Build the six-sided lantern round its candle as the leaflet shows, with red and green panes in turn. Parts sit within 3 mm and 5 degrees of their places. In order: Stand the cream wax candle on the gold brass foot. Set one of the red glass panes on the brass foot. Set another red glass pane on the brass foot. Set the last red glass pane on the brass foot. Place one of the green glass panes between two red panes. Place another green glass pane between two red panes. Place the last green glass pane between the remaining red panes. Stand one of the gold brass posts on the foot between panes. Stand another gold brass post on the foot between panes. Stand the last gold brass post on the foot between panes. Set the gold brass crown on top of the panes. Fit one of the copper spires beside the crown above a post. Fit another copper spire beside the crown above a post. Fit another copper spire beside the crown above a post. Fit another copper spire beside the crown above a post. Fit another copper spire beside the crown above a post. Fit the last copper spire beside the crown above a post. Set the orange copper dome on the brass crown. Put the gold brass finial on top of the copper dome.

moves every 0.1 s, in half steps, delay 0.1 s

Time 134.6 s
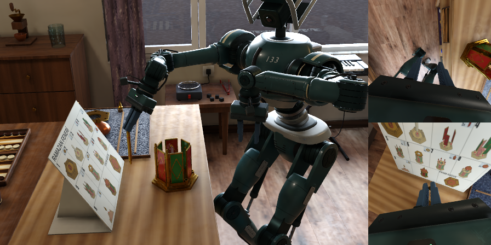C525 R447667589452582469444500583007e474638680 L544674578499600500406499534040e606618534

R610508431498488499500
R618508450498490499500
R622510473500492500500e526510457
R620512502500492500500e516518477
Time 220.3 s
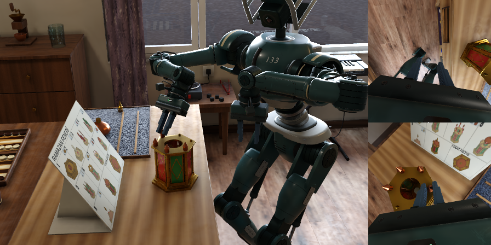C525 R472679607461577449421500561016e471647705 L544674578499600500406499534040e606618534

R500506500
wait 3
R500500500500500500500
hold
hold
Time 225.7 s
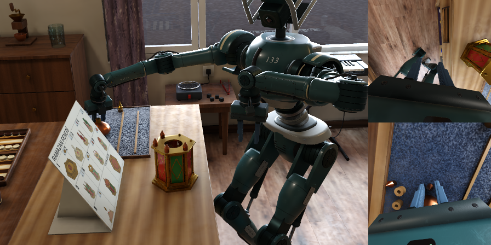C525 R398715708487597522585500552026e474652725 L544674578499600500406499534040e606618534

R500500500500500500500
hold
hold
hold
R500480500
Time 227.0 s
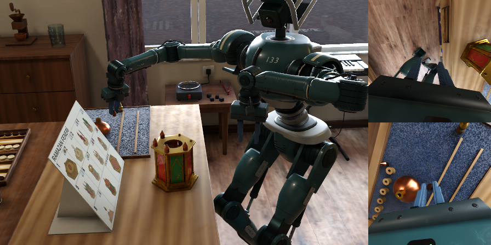C525 R419699705481596519574501567016e483645747 L544674578499600500406499534040e606618534

R610468444500454497500
R606466435500448497500
R604464429501444498500
R599466422501440498500e488492486
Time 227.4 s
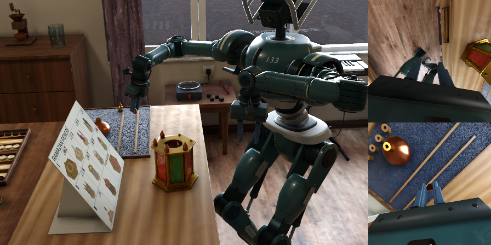C525 R442692693476596512548501588016e487642754 L544674578499600500406499534040e606618534

R595466417500438497500
R593466410500436497500
R588468406500434500500
R585468401500432500500
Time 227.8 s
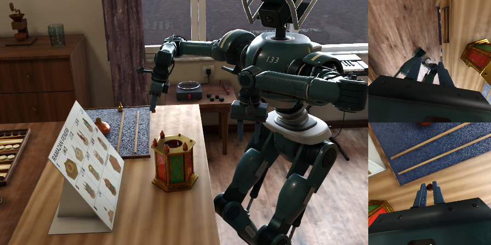C525 R463685675473596501505500600016e483642748 L544674578499600500406499534040e606618534

R581470399500434497500
R577472395500436497500e459496402
R572474391500438500500
R564474388500442500500
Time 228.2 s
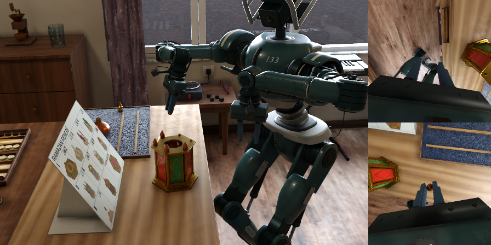C525 R480678653476597489457500590016e474642730 L544674578499600500406499534040e606618534

R557476385498448499500
R545478380498454499500
R537480377498458499500
R530484377497462500500
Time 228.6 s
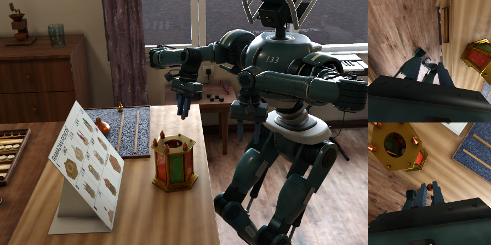C525 R492673628483597481425500566016e470641703 L544674578499600500406499534040e606618534

R522490380497468500500
R515500400499476502500
R508508425499482502500
R503520457497490500500
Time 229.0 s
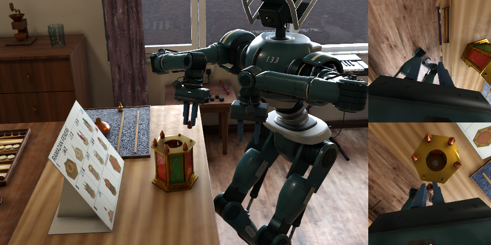C525 R498671603488597478411499546016e474638681 L544674578499600500406499534040e606618534

R499528484
R498524499
R499510502500500500500
hold
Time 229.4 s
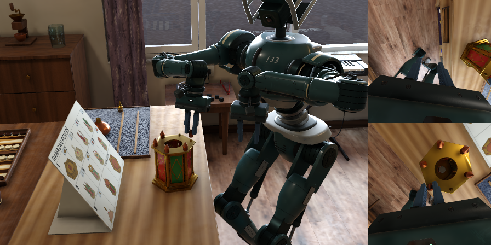C525 R498675598489596476409500542016e475640678 L544674578499600500406499534040e606618534

hold
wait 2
R500504500
R500508500
R499510502
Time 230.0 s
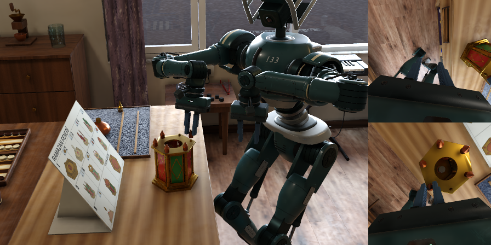C525 R498676598489596476409500542016e475640678 L544674578499600500406499534040e606618534

R500510503
R502512501
R500512500
R500510500
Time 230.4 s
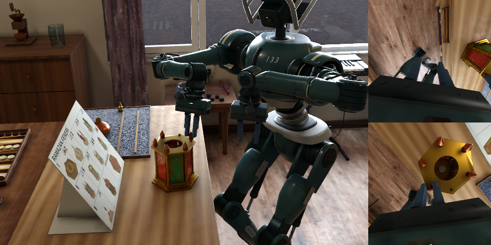C525 R498678598489596476409500542016e475642678 L544674578499600500406499534040e606618534

R500510500
R500510500
R500510500
hold
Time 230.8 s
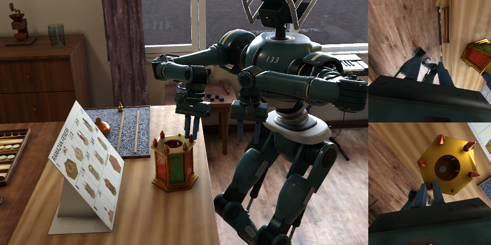C525 R498680598489596476409500542016e475643678 L544674578499600500406499534040e606618534

R500500500
hold
hold
hold
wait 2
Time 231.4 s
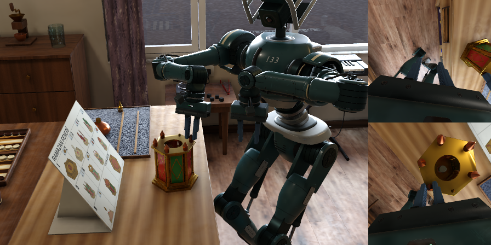C525 R498680598489596476409500542016e475643678 L544674578499600500406499534040e606618534

R500500500500500500514
hold
hold
hold
R500496500
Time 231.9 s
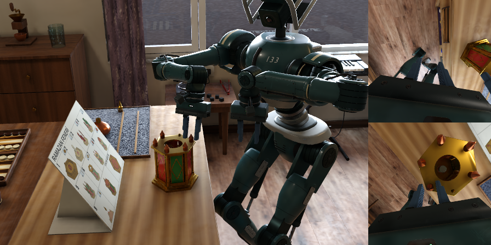C525 R498680598489596476409500542030e475643678 L544674578499600500406499534040e606618534

R500480500
R498464499
R496456502
R491458508500502500500
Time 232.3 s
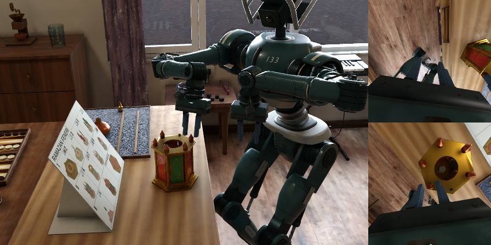C525 R498676598489596476409500542030e475640678 L544674578499600500406499534040e606618534

R466464527497506500500
R442472546496510502500
R418484563495514504500
R408496573495516504500
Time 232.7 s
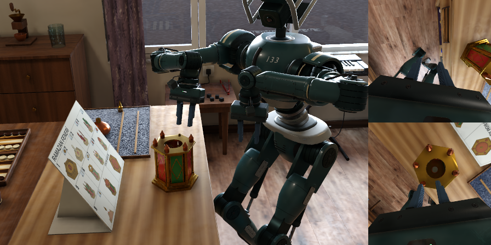C525 R489668605486596475412500547030e472637689 L544674578499600500406499534040e606618534

R404506575493518502500
R403512576492518504500
R403516576492520507500
R403516576492522507500
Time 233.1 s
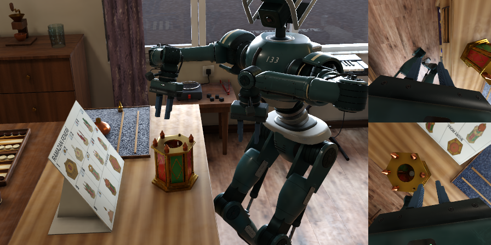C525 R471669620481594472418500557030e470639706 L544674578499600500406499534040e606618534

R404518575492524507500
R404520575492524507500
R403522576494524508500
R403520576493524509500
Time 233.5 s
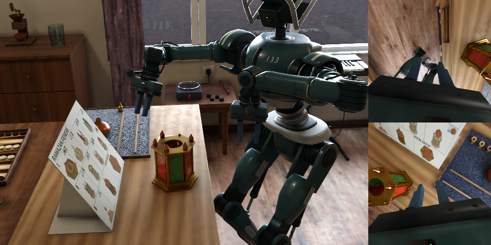C525 R450672636472591470428500570030e473642725 L544674578499600500406499534040e606618534

R403522576493524509500
R403524576493524509500
R403526576493526509500
R404526577495526509500
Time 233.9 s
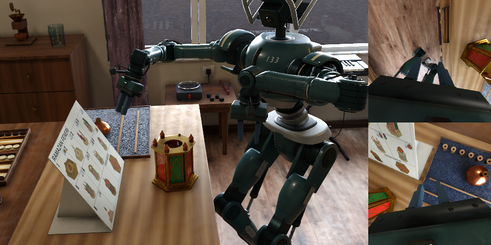C525 R429677653460587472442500582030e477643738 L544674578499600500406499534040e606618534

R404526577495524509500
R405528576494522511500
R405530576497522510500
R405530576497520510500
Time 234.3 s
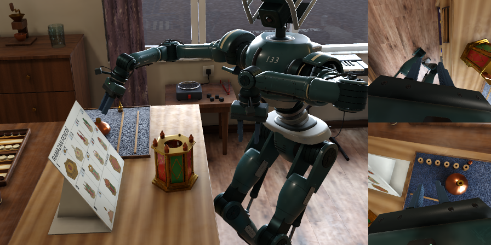C525 R408683670450583476458500591030e481645743 L544674578499600500406499534040e606618534

R407534574495518509500
R408538576497518508500
R411544572498518509500
R417548565499514507500
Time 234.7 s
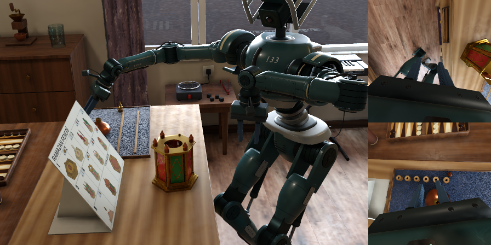C525 R388691687442580482471500596030e480647742 L544674578499600500406499534040e606618534

R432548551499510504500
R452546536499508504500
R475540519
R492534504
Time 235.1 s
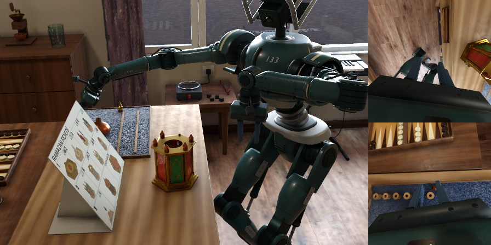C525 R374701700438577487480500598030e477651735 L544674578499600500406499534040e606618534

R500520497
hold
hold
hold
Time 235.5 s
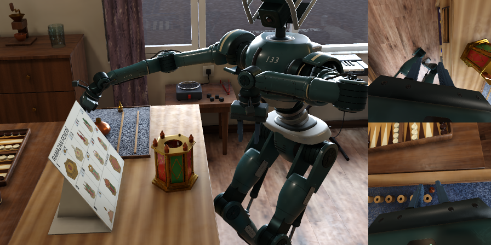C525 R373706700437577487480500598030e477653733 L544674578499600500406499534040e606618534

hold
R500516500
R500532500500500500496
R500542500
R500536500
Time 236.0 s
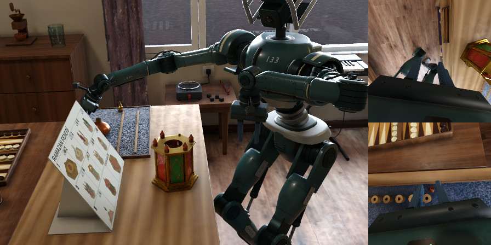C525 R373709700437577487480500598030e477654732 L544674578499600500406499534040e606618534

R500520500
R500508500
hold
R501500498500500500474
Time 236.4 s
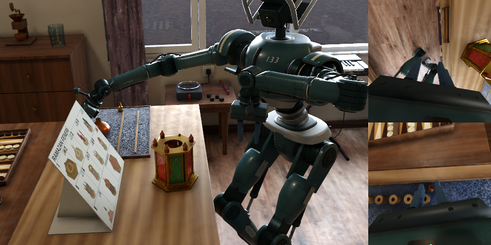C525 R373714701437577487480500598026e477657731 L544674578499600500406499534040e606618534

hold
hold
hold
hold
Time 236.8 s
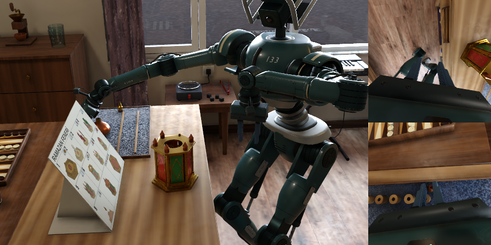C525 R373714700437577487480500598016e477657731 L544674578499600500406499534040e606618534

hold
R500480500
R502460497
R517448488500498500500
R535444474500494500500
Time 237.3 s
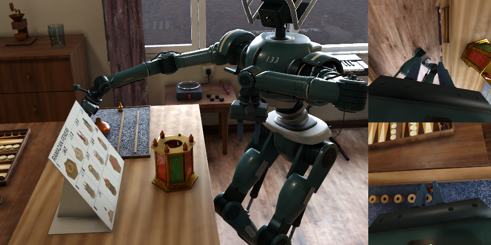C525 R374708700437577487480500598016e477655732 L544674578499600500406499534040e606618534

R557436456500492500500
R577432441498488499500
R587434431498486499500
R591440429498484499500
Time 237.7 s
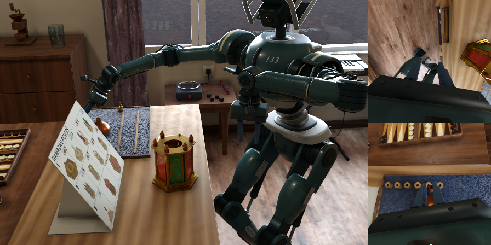C525 R387694689438576483473500596016e481649742 L544674578499600500406499534040e606618534

R593448426501480498500
R597452424501480498500
R599456422498478499500
R599460422498476499500
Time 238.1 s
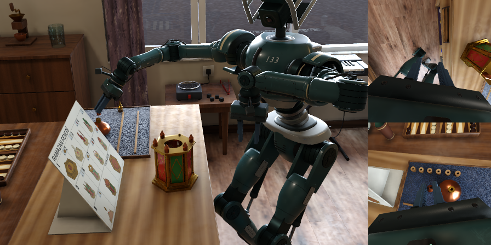C525 R410682671441576473458500591016e483645748 L544674578499600500406499534040e606618534

R600462421501476498500
R599464418501476498500e488490486
R601466419498476499500
R603468420498474499500
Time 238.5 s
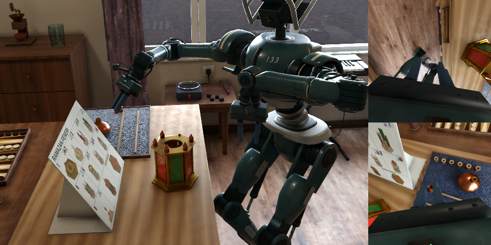C525 R428675656446577465445499583016e482644746 L544674578499600500406499534040e606618534

R603470420501474498500
R601474419501476498500
R604476419500476500500
R603480420500476500500
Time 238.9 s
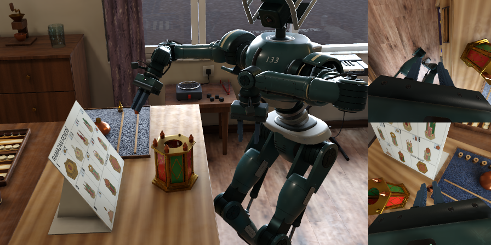C525 R450669639454577456431500572016e477644738 L544674578499600500406499534040e606618534

R603486420500478500500
R603492420500480500500
R601502422500482500500
R597512428498484499500
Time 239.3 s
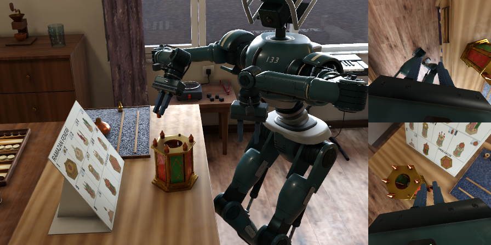C525 R472666621461577449420499560016e472644720 L544674578499600500406499534040e606618534

R578522442498488499500
R555528459500490500500
R529534479
R511534493
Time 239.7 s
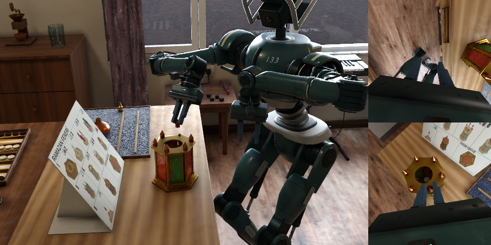C525 R487671609466577446415499553016e471647704 L544674578499600500406499534040e606618534

R500520500
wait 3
R500500500
hold
hold
R502502501
R502504501
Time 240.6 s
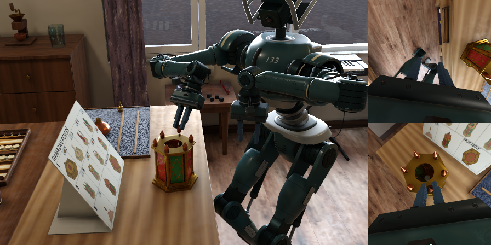C525 R487675609466577446415500553016e471649703 L544674578499600500406499534040e606618534

R500508503
R500508500
R500508500
R500508500
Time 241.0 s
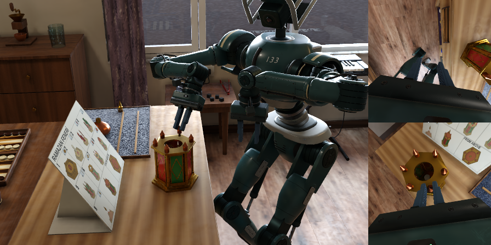C525 R488676610466577446415500553016e471650704 L544674578499600500406499534040e606618534

R500510500
R500510500
R500510500
R500510500
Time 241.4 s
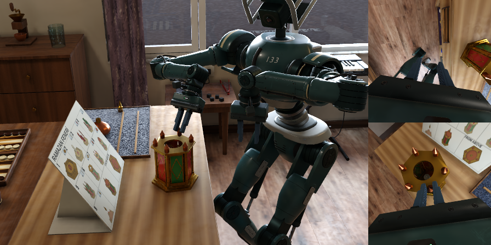C525 R488678609466577446415500553016e471651704 L544674578499600500406499534040e606618534

hold
R502506501501500498500
hold
R500500500500500500500
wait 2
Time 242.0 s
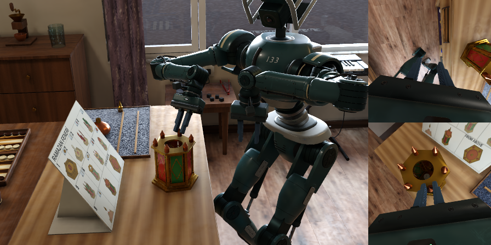C525 R488679610466577446415500553016e471651704 L544674578499600500406499534040e606618534

hold
hold
hold
R500500500500500500514
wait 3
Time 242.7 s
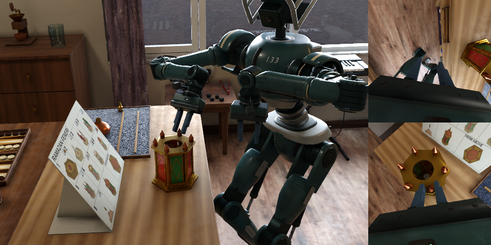C525 R488679610466577446415500553028e471651704 L544674578499600500406499534040e606618534

hold
R500486500
R500466500
R498454503501500498500
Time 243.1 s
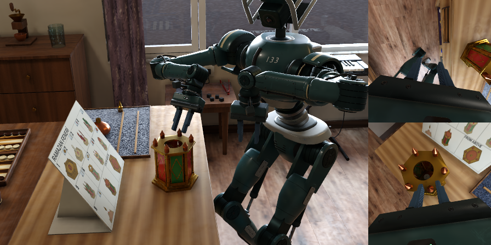C525 R488677610466577446415500553030e471651704 L544674578499600500406499534040e606618534

R492454507501502498510
R469460527504508498500
R439466552504516498500
R416478572505522496500
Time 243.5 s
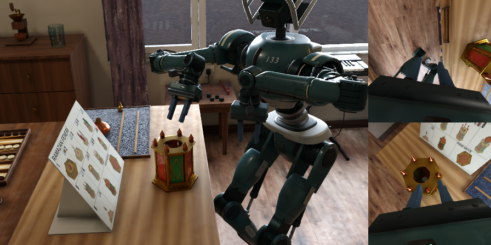C525 R483668614465578449417500556040e470645705 L544674578499600500406499534040e606618534

R405492583508526493500
R400504589509530492500
R402512591509532492500
R402516591509534492500
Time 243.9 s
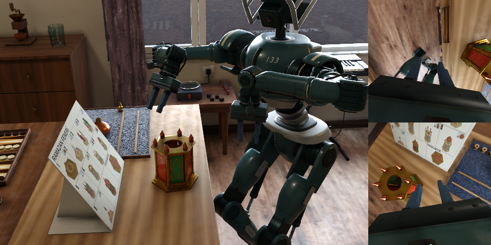C525 R463666632459582460431500572040e472642723 L544674578499600500406499534040e606618534

R400520589509536492500
R403524589507538491500
R403524589507538491500
R403526589506536489500
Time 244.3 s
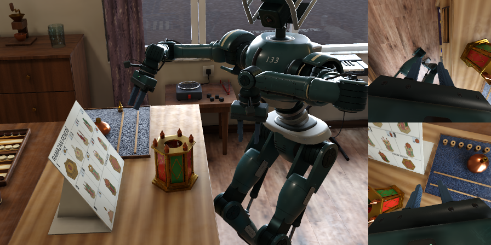C525 R442671652457587476452500588040e476642735 L544674578499600500406499534040e606618534

R406528589506536489500
R407532587505534491500
R408536586505532491500
R408542586502528491500
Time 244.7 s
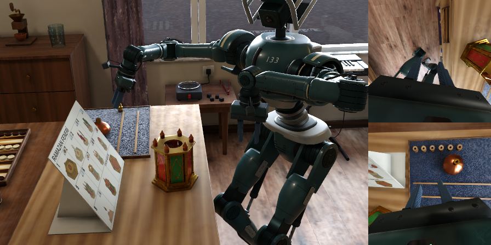C525 R422677671460591490476500597040e479643741 L544674578499600500406499534040e606618534

R409548581502526491500
R422552571502522494500
R440554555501516496500
R463550532501510498500
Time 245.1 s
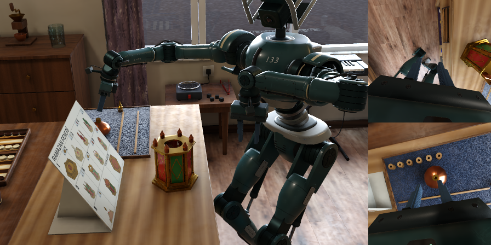C525 R403689689466594498496500600040e478645739 L544674578499600500406499534040e606618534

R483544512
R496528499
hold
hold
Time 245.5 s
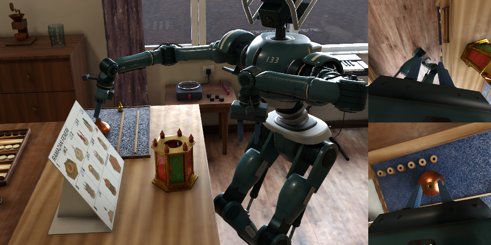C525 R400696691466594500498500600040e478647738 L544674578499600500406499534040e606618534

hold
R500500500
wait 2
R498514499
R497526500500500500489
R500532500
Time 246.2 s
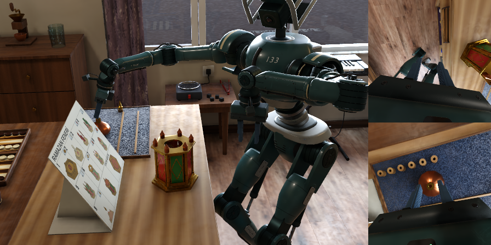C525 R400698691466594499497500600040e478648738 L544674578499600500406499534040e606618534

R500528500
R500516500
hold
hold
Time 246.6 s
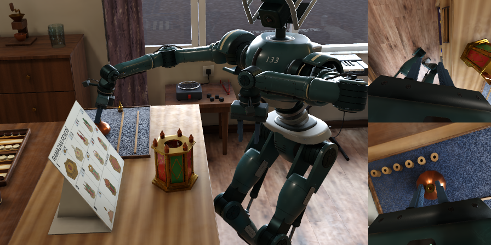C525 R400702691466594499497500600029e478649737 L544674578499600500406499534040e606618534

R500500500500500500471
hold
hold
hold
hold
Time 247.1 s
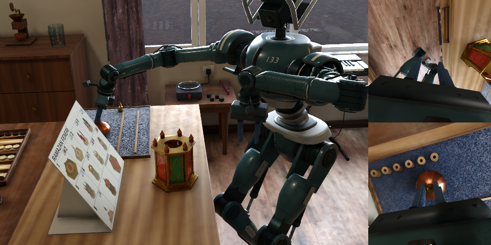C525 R400702691466594500497500600021e478649738 L544674578499600500406499534040e606618534

hold
R500482500
R501460498
R513440487500498500500
R527430468500494500500
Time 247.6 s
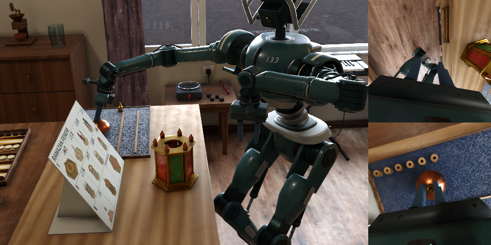C525 R400698691466594499497500600021e478648738 L544674578499600500406499534040e606618534

R542418449500488500500
R555412436500484500500
R563414425500482500500
R567420420498480499500
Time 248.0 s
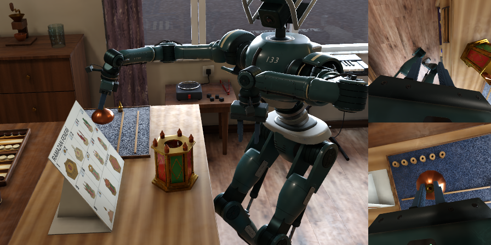C525 R409681681466594497489500599021e477643737 L544674578499600500406499534040e606618534

R569428417498476499500
R574434415500474500500
R576440412500470500500
R578446409500468500500
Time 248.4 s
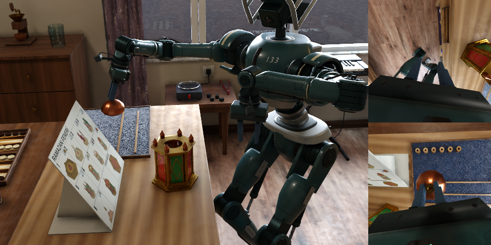C525 R424666663467594491473500596021e474639731 L544674578499600500406499534040e606618534

R580454407501468498500
R581460406501466498500
R582464404498464499500
R584470405498464499500
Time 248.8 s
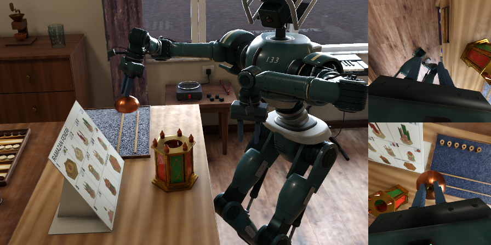C525 R441655643471594484450499587021e471636719 L544674578499600500406499534040e606618534

R585478404500466500500e497474429
R586486402500468500500e502462433
R586494402498470499500e505472428
R585504404498470499500
